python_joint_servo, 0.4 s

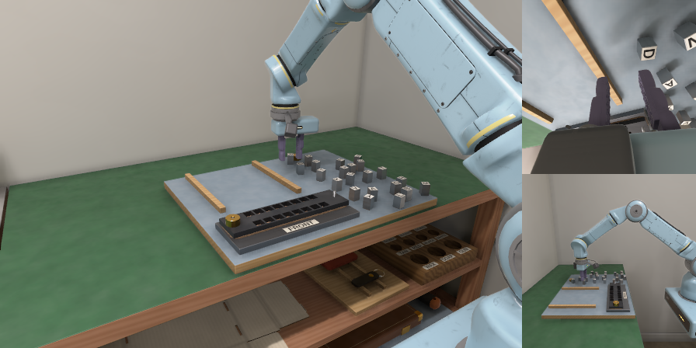R joints 7 46 1 79 -18 64 -11, 661 -71 77, 0 0 -100, -22 -98 0, 31. Torso joints 524. Camera -37 391 363, 81 -46 -37, -50 -87 0
arm.servo_j([0.125, 0.811, 0.015, 1.384, -0.317, 1.110, -0.185])
arm.gripper.move(0.031)
torso.move(0.524)

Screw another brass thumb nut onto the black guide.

arm.servo_j([0.292, 0.965, 0.228, 1.094, -0.579, 1.305, -0.924])
torso.move(0.525)
